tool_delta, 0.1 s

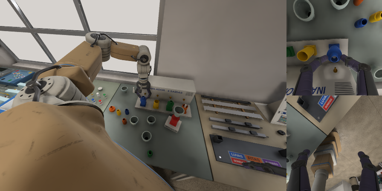R 368 376 -12, -9 99 -5, 45 0 -89, 126, tips 0 -74 146, 0 74 147. L 0 504 479, 0 100 0, -97 0 23, 32, tips 0 25 146, 0 -24 147. Base. Head 48 45. Camera 612, 0 72 70, 100 0 0

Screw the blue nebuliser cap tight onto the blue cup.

R500500500t500500500i500500500 L500500500500500499499t500500499i500500500
